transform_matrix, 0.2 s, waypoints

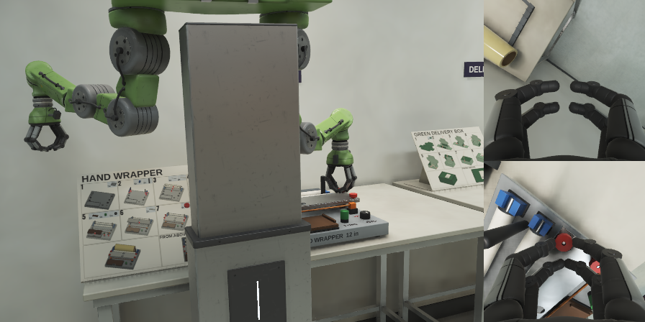R 291 -500 113, 1 -1 -100, -78 -62 0, 22, tips 18 -19 146, 18 19 146, -18 6 142, -18 -7 142. L 497 492 311, 0 0 -100, -57 82 0, 14, tips 18 15 131, 18 -15 131, -18 -15 130, -18 15 131. Base. Camera -980 281 462, 94 -30 -15, -31 -95 -4
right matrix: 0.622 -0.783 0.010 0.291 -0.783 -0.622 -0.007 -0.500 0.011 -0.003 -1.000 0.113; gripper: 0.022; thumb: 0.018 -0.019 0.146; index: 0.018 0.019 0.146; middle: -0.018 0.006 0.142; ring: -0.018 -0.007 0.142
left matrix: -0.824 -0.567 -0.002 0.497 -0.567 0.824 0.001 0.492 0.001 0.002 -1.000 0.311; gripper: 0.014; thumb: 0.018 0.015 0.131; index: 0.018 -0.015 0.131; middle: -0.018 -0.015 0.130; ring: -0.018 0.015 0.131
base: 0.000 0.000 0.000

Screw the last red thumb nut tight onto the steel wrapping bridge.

right matrix: 0.220 -0.975 0.004 0.298 -0.975 -0.220 -0.015 -0.497 0.015 -0.001 -1.000 0.113; gripper: 0.007; thumb: 0.018 -0.007 0.142; index: 0.018 0.001 0.140; middle: -0.018 0.001 0.140; ring: -0.018 -0.001 0.140
left matrix: -0.824 -0.567 -0.002 0.497 -0.567 0.824 0.000 0.492 0.002 0.001 -1.000 0.311; index: 0.018 -0.014 0.130
